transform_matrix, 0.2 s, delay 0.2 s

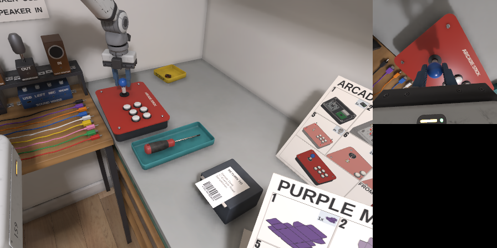R 505 445 101, 0 1 -100, 85 -52 0, 33. Base. Camera 319 -346 554, 40 66 -63, 88 -48 6
matrix: 0.525 0.851 0.002 0.505 0.851 -0.525 0.008 0.445 0.008 -0.003 -1.000 0.101; gripper: 0.033
base: 0.000 0.000 0.000

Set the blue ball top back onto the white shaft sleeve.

matrix: 0.517 0.856 0.002 0.505 0.856 -0.517 0.008 0.444 0.008 -0.003 -1.000 0.100; gripper: 0.048
